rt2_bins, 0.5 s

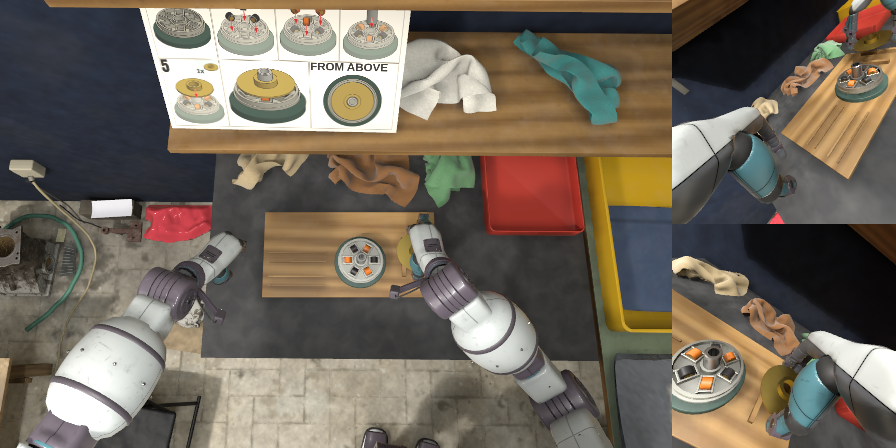R 628 173 84, 0 0 -100, 98 19 0, 88, tips 22 9 153, 30 117 157, 6 116 154. L 518 591 103, 0 0 -100, -97 25 0, 19, tips 22 -31 153, 23 -85 155, 9 -55 92. Base. Camera 369 321 1209, 25 5 -97, 19 -98 0

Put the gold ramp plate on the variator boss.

0 115 169 145 128 128 128 98 128 128 128 128 128 128 128 128 128 128 128 128 128 128 128 216 128 128 128 128 128 128 128 128 128 128 128 128
